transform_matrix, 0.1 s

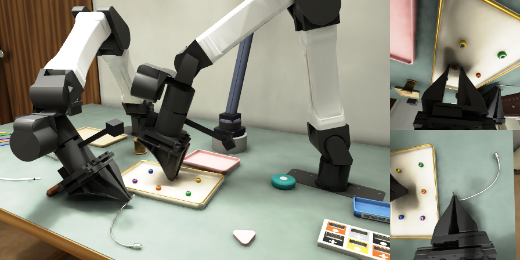R 395 13 22, -21 54 -81, 95 32 -3, 3. L 255 14 18, 10 -32 -94, 93 37 -3, 24. Camera 739 446 319, -76 -58 -29, -61 79 0
right matrix: -0.245 0.948 -0.206 0.395 0.778 0.319 0.542 0.013 0.579 -0.027 -0.815 0.022; gripper: 0.003
left matrix: -0.355 0.930 0.098 0.255 0.874 0.368 -0.319 0.014 -0.332 -0.027 -0.943 0.018; gripper: 0.024

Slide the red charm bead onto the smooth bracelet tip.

right matrix: -0.245 0.947 -0.206 0.395 0.778 0.319 0.542 0.013 0.579 -0.027 -0.815 0.022; gripper: 0.000
left matrix: -0.355 0.930 0.098 0.255 0.874 0.368 -0.318 0.014 -0.332 -0.027 -0.943 0.018; gripper: 0.021
